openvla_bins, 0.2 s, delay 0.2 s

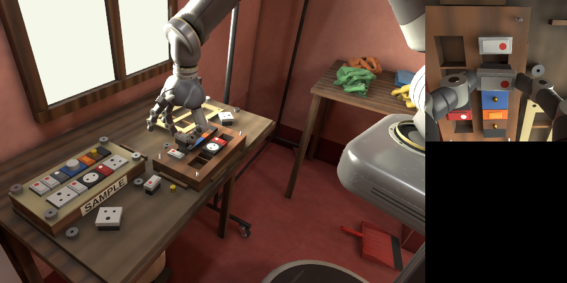R -84 -22 807, -9 81 58, -82 -39 41, 40, tips 0 -33 175, 30 94 176, 0 30 178, -30 95 176. Camera 566, 7 -82 -57

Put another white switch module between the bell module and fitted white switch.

128 129 129 128 128 127 42 128 128 128 128 128 128 128 128 128 128 128 128
